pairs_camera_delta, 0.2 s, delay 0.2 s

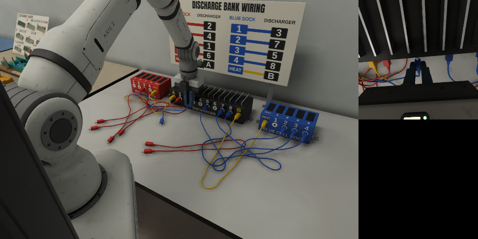R 42 -67 1004, 4 83 55, 83 28 -48, 12. Base. Camera 1316, -4 -83 -56

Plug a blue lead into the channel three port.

position x=+5 y=-3 z=+5 grip=-12 | base forward=+0 left=+0 turn_left=+0.0
